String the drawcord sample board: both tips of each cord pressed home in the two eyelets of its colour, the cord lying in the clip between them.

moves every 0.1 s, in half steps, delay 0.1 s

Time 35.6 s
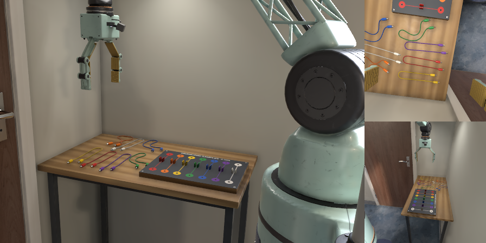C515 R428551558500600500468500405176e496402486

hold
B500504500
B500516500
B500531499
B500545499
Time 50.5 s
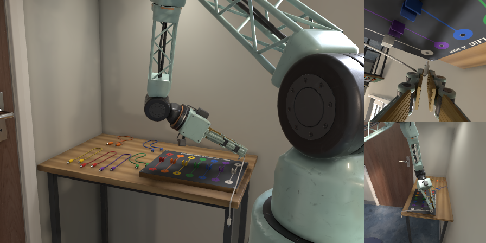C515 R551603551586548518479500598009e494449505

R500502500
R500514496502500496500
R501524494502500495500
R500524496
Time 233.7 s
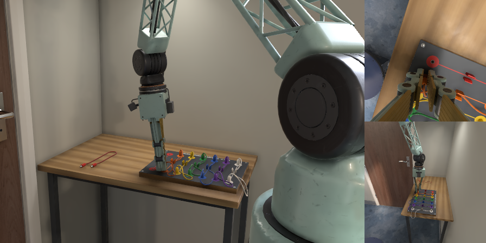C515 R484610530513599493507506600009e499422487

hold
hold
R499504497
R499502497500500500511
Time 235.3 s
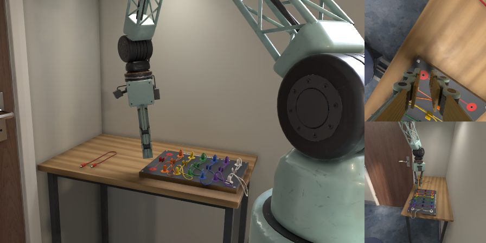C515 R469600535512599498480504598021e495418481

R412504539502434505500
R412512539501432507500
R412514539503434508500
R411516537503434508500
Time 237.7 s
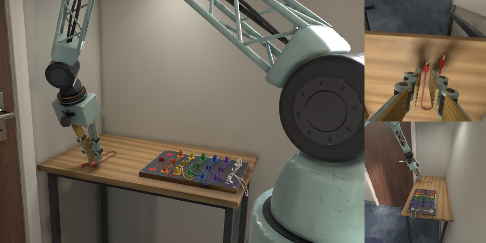C515 R423611545515592537408499539017e459435468

R499520497
R499512497
hold
R500504500500500500492
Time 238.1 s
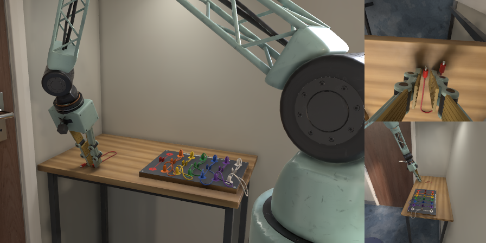C515 R423614543517590540408500539017e456438467

hold
hold
hold
R500500500
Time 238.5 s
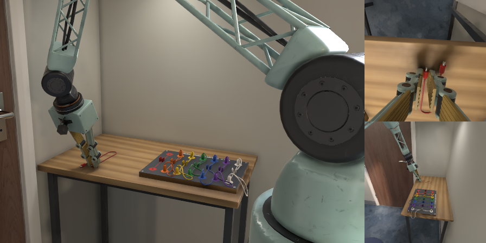C515 R423615543517590540408500539010e455439468

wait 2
R502492501
R505484502
R521470503498498499500
R540462505498496499500
R562466508500494500500
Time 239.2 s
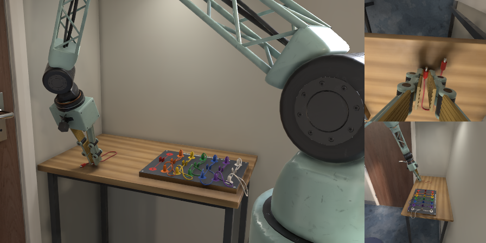C515 R423613544517590540408500539010e457436467

R576480512500492500500
R582504513498492499500
R575518508498494499500
R552528493
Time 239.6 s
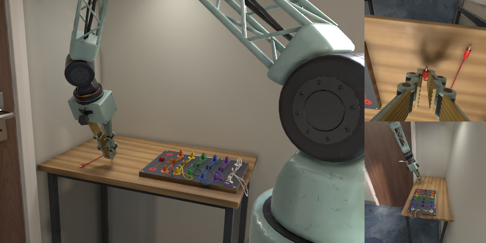C515 R439607546514590541406499533010e467428470

R527528479501498498500
R506524472
R494520473
R494514480
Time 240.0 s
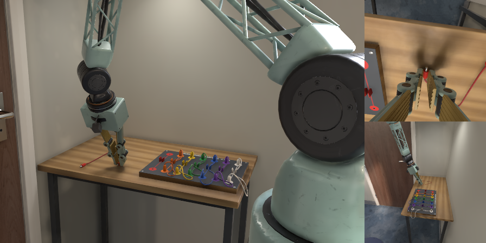C515 R446612544513590541405499531010e468429472

R496508489498500499506
R500504496
R501502498500500500500
hold
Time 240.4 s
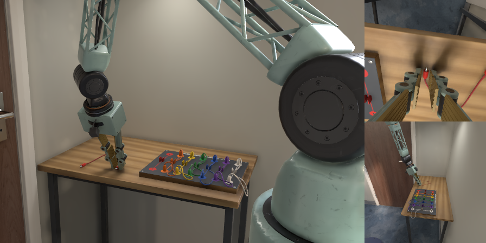C515 R445615540513590541405500531017e466430471

R500502500498500499500
R501502503490500502500
R504502506485500504500
R505502509481500507500
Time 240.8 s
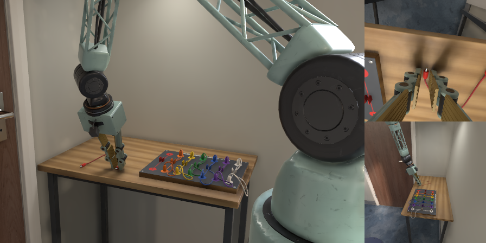C515 R445615540513591539405501531017e467430472

R504500511481500507500
R503500512481500507500
R504500511480500506500
R502502510479500508500
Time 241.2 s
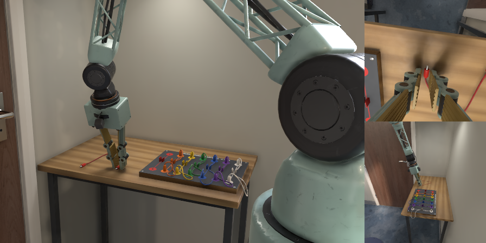C515 R446615542510596527405501531017e473429476

R502502510479500508500
R502502510479500508500
R502502510478500510500
R502502505483500508500
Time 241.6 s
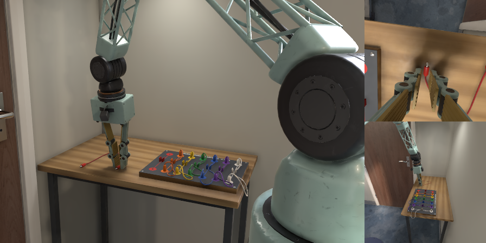C515 R446615544506599514405501531017e479431482

R501502503491500505493
hold
hold
hold
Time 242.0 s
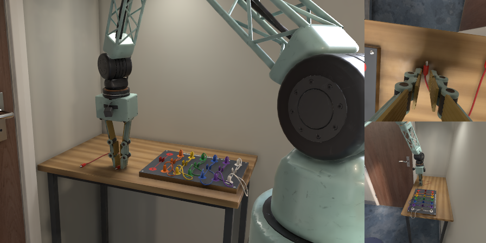C515 R446615545503600506405501531017e482433486

hold
hold
R498492504502500501495
R493480510502500501495
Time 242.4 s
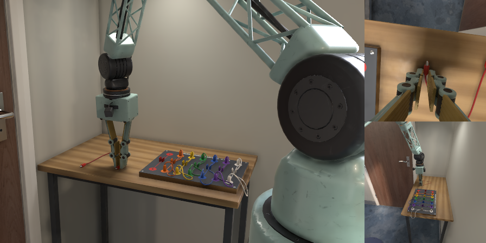C515 R446615545502600506405500531010e482433486

R482460529503500499495
R471442550503500497500
R460422570505500498500
R454408582507500499500
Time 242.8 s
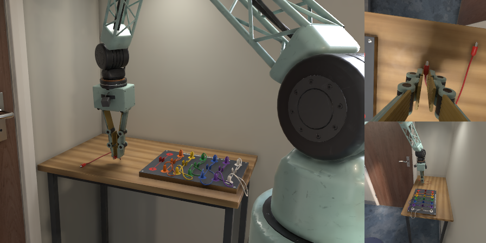C515 R443608550503600508405500531009e482430484

R456400588508500497500
R458398588508500497500
R459398580509500500500
R460398565507500499500
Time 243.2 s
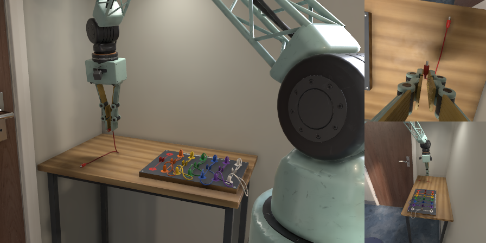C515 R434588567504599511405501532009e483429483

R461398524
R461400480504500500500
R464400440
R465398416
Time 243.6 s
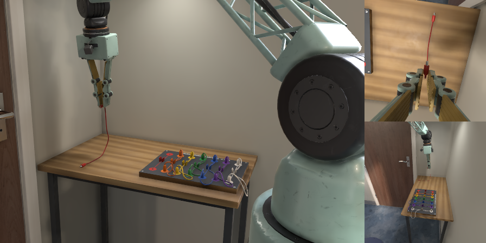C515 R426567573504599514405500532009e483424479

R464400405
R463400407
R465402407
R466398410
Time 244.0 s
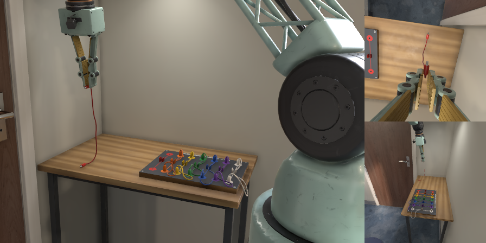C515 R417544553504598517405498531009e484408462

R470392421
R479388434
R495394447495504498500
R511406457497508497500
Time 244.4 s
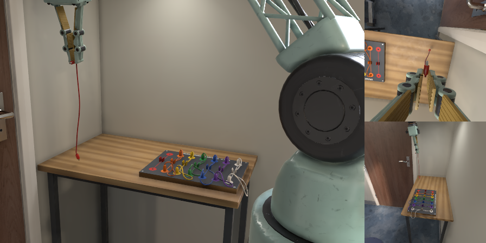C515 R412521537504599516405498532009e487397447

R524438461499514497500
R538470456502518496500
R551494451504522495500
R564504446504526495500
